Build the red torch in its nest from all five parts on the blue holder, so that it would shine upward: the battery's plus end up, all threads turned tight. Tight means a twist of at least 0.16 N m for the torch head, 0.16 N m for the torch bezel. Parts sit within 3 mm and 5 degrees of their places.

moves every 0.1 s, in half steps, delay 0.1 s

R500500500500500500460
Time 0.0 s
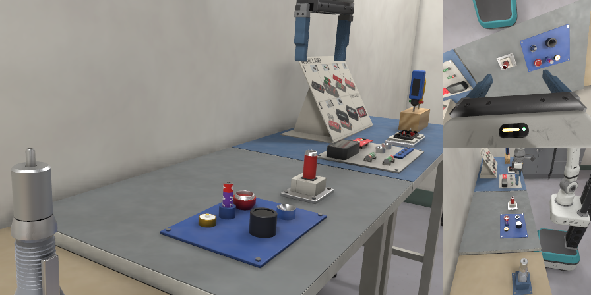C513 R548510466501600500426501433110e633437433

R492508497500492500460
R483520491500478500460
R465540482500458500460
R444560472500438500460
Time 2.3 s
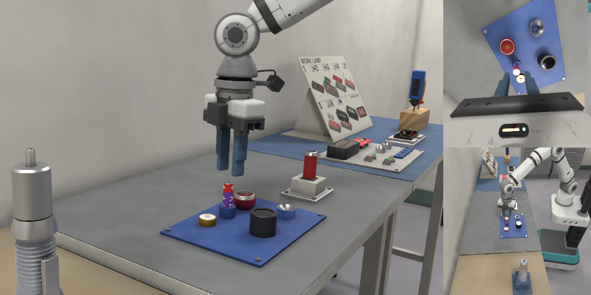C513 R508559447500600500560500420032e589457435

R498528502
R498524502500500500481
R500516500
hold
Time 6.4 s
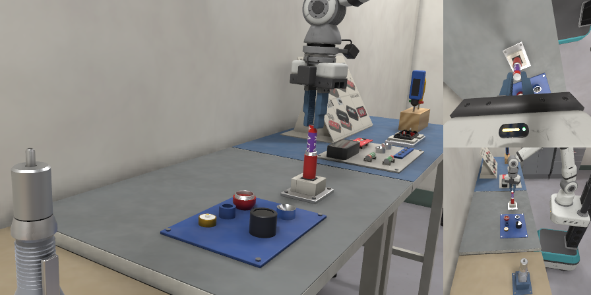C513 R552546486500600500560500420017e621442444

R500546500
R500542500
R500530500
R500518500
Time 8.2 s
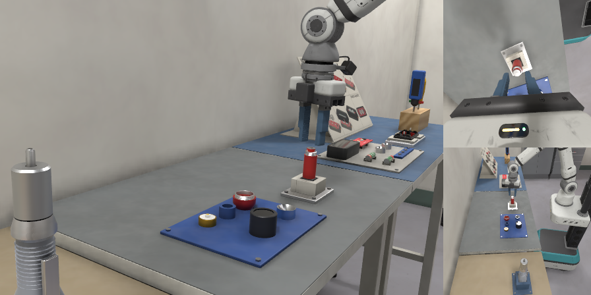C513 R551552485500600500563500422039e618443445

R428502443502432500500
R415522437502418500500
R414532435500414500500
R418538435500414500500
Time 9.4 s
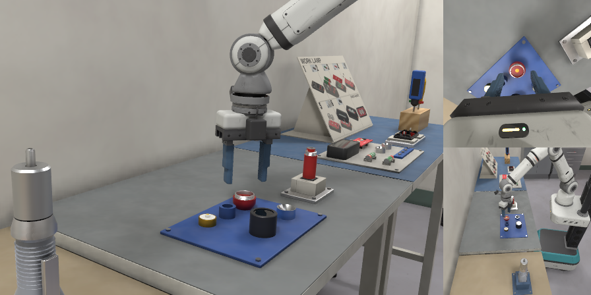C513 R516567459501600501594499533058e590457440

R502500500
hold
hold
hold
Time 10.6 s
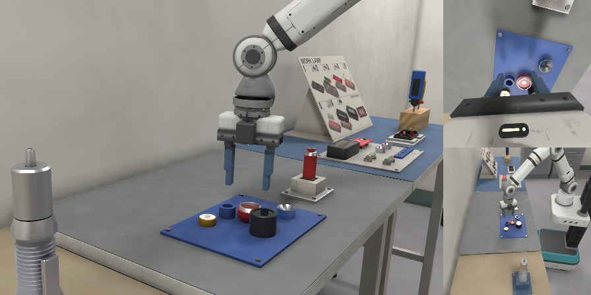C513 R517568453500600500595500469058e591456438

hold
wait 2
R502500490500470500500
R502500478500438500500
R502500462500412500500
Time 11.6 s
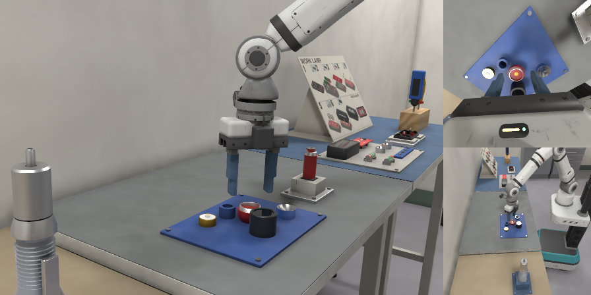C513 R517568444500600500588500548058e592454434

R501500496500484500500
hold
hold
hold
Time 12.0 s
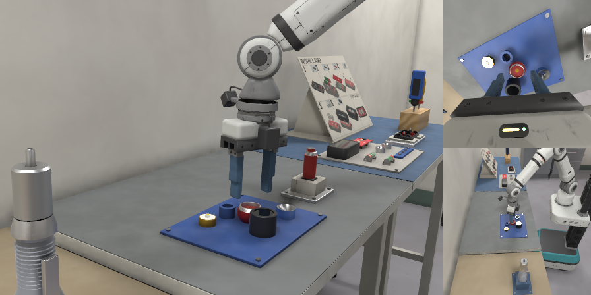C513 R517568443500600500581500559058e592454433

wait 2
R500510500
R502522500
R500536500
R500540500
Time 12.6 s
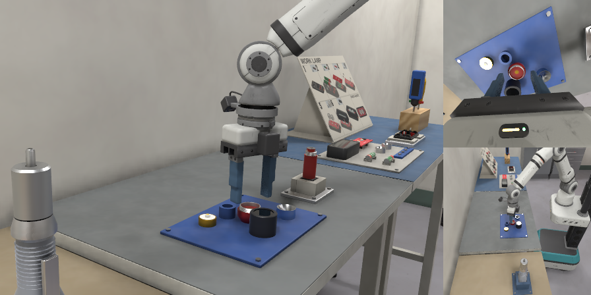C513 R518571443500600500581500559058e591455433

R500536500
R500524500500500500477
R500512500
R500506500
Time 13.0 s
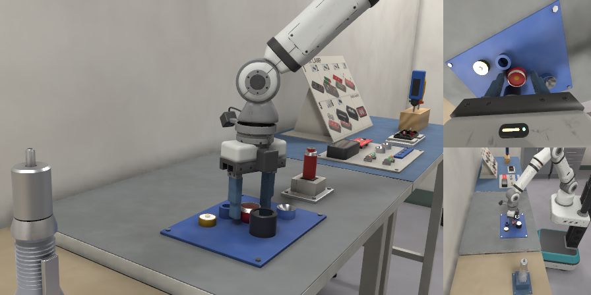C513 R518577443500600500581500559058e588458434

hold
hold
hold
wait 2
R500484500500500500490
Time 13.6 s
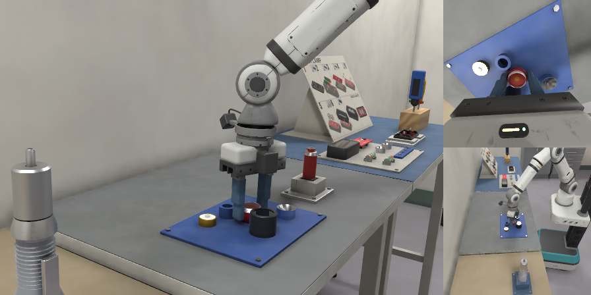C513 R518578443500600500581500559043e587458434

R500464500
R504438503
R509422508
R526424527
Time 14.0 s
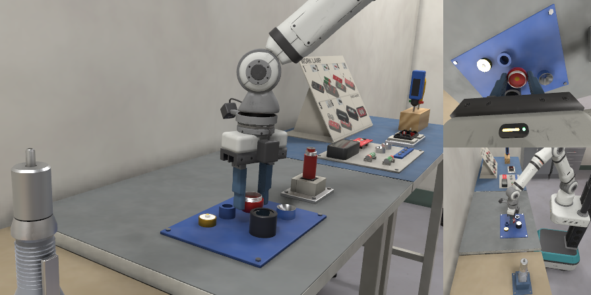C513 R518571443500600500581500559043e591455434

R547436548
R560446565500500500500
R565450570
R569454573
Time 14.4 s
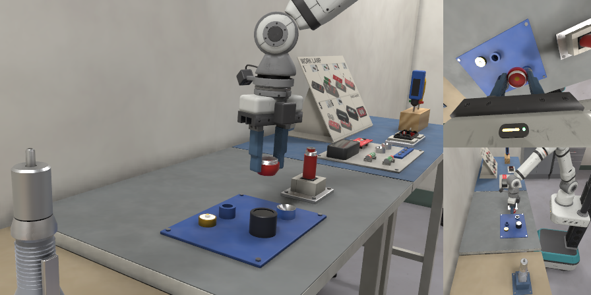C513 R526557452500600500581501559043e603448436

R570460575
R572470577
R572480577
R569490573
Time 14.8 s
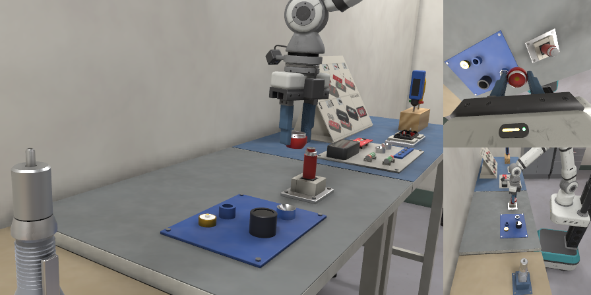C513 R541548468499600499581501559043e616443439

R560496563
R543500544
R526502529
R512500514
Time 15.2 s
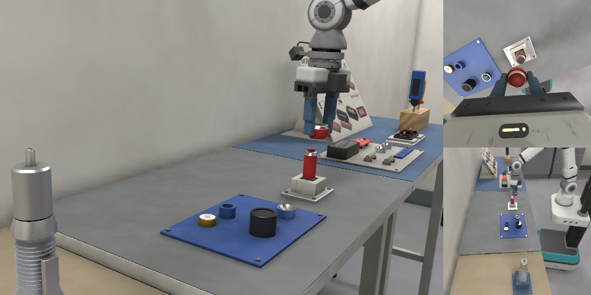C513 R554547480500600499581501559043e623441441

hold
hold
hold
hold
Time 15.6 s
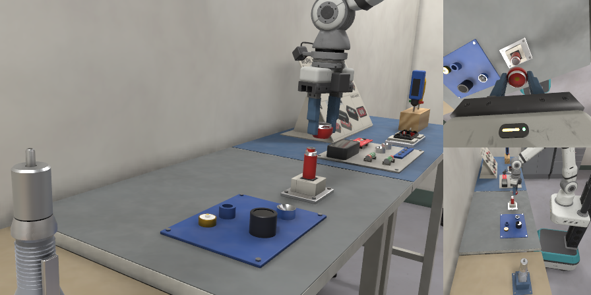C513 R555547482500600500581500559043e624440442

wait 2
R495504505
R490510510
R485520518
R483526519
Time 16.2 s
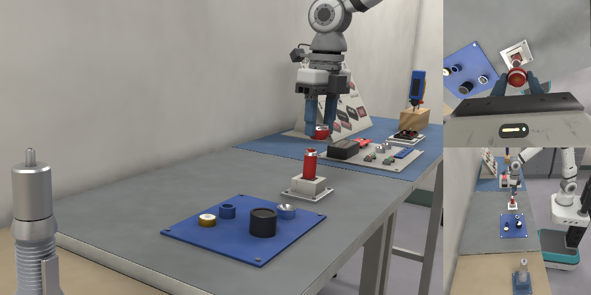C513 R554549484500600500581500559043e622441443

R487524514
R495520505502500500500
R500518500
R500518500
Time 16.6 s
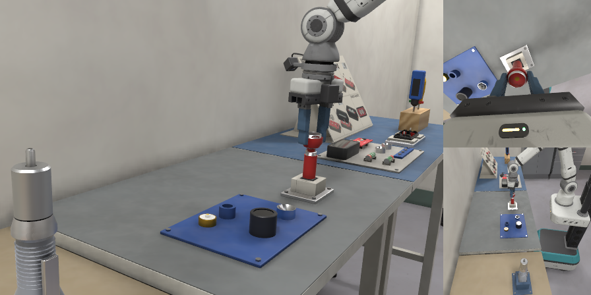C513 R552554486500600500581500559043e617443446

R500516500
R502512500500508500500
R502506498500548500500
R500504500498590500500
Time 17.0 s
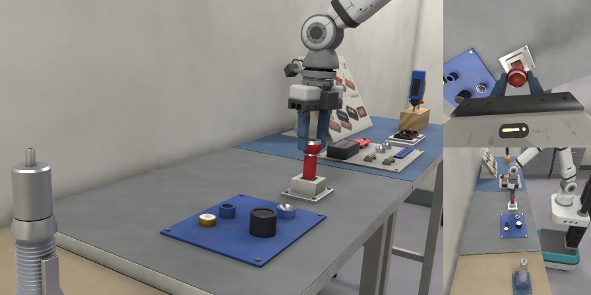C513 R552557486500600500588500547043e616444446

R500504500498614500500
R500504500498618500500
R500504500500618500500
R500504500498620500500
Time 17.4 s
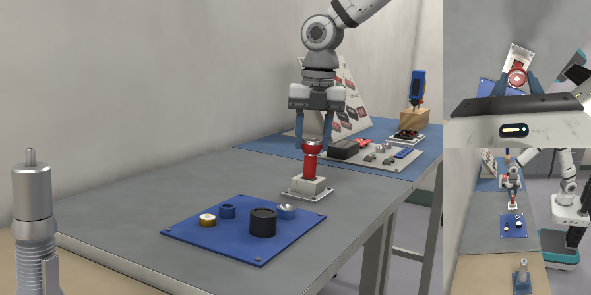C513 R552557486500600500594500467043e616444447

R500504500498620502500
R500504500498620502500
R500504500500618500500
R500504500500618500500
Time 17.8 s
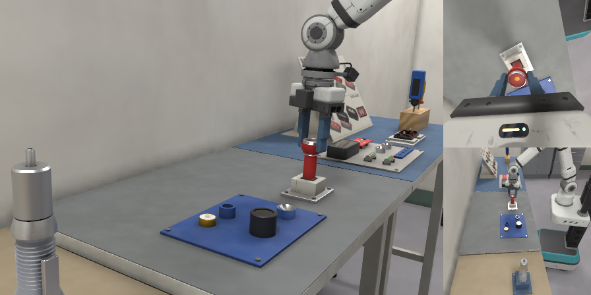C513 R552557486500600500546500411043e616444447

R500504500498620500500
R500504500498620500500
R500504500498620500500
R500504498498618502500
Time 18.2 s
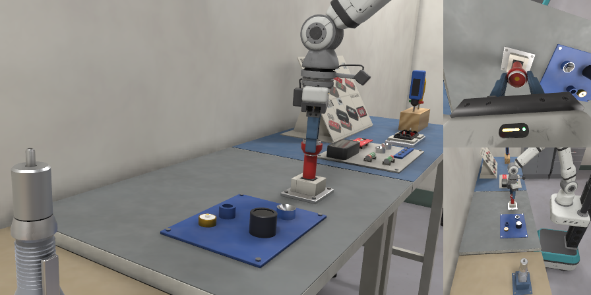C513 R552557486500600500463500407043e616444447

R500504498498618502500
R500504498498620502500
R498504500498620502500
R498504500498618502500
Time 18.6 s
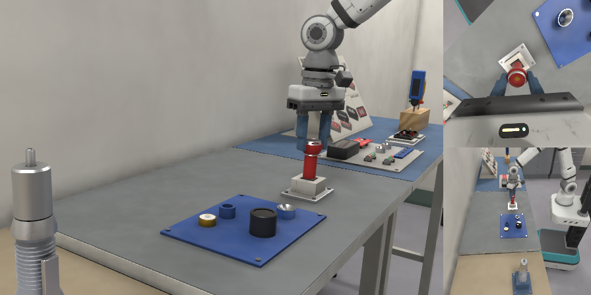C513 R552557486500600501405501467043e616444447

R498504500498618502500
R498504500500620502500
R500504500500620502500
R500504500500620502500
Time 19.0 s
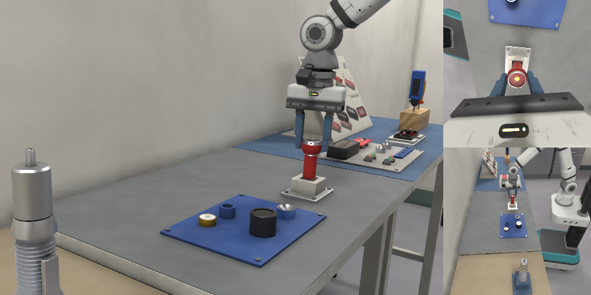C513 R552557486501600500419501559043e616444447

R500504500500620502500
R498504500500618502500
R498504500500618502500
R500504500500612502500
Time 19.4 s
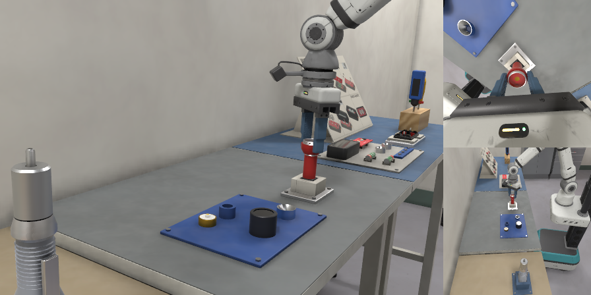C513 R552557486500600500481500598043e616444447

R500504500500572500500
R500504500500528500500
hold
hold
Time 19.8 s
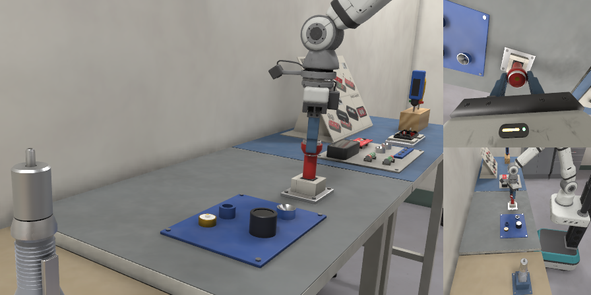C513 R552557486500600500523500597043e616444447

R500504500500500500510
R500504500500500500508
hold
hold
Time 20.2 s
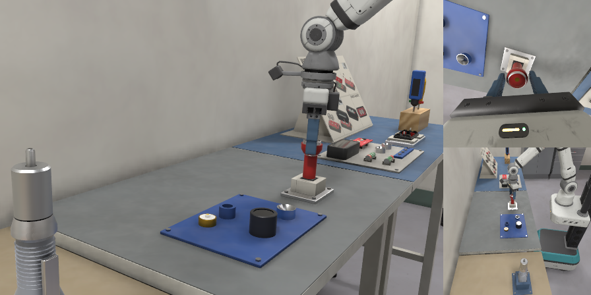C513 R552557486500600500523500597052e616444447

R500498500500492500500
R500498500500452500500
R500500500500408500500
R500500500502384500500
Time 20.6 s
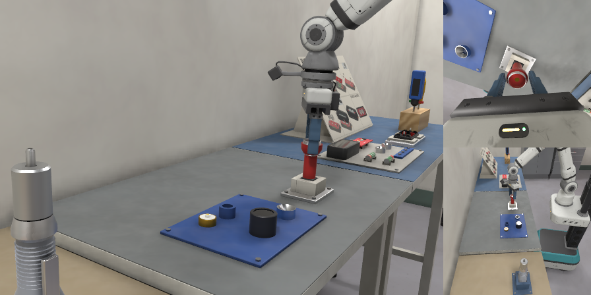C513 R552557486500600500490500599051e616444447

R500500500502378500500
R500498500500378500500
R500500500500378500500
R500500500502378500500
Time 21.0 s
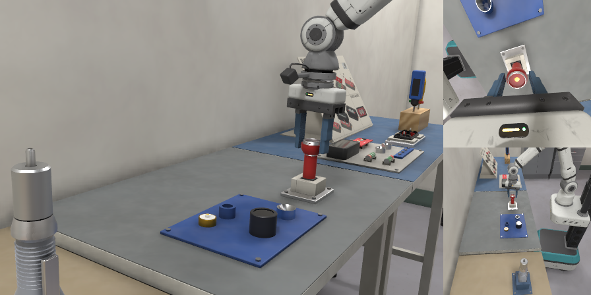C513 R551557486500600500423500564051e616444447

R502500498502378500500
R502498500500378500500
R500500500500378498500
R500500500502378498500
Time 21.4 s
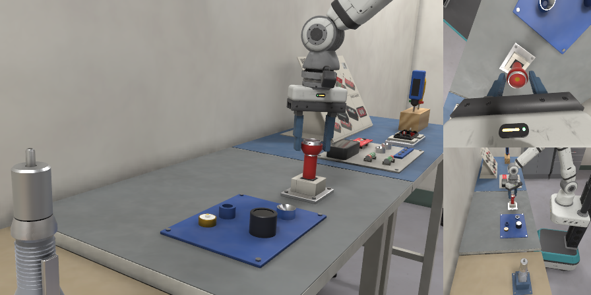C513 R552557486500600500402500480051e616444447

R500500500502378500500
R500498500500378500500
R500500500500380500500
R500500500502380500500
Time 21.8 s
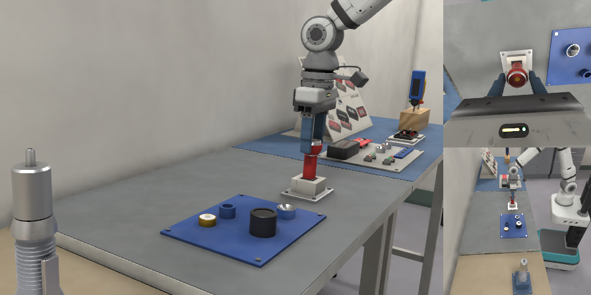C513 R552557486500600500463500407051e616444447

R500500500502378500500
R500498500502378500500
R500500500500378498500
R500500500500378498500
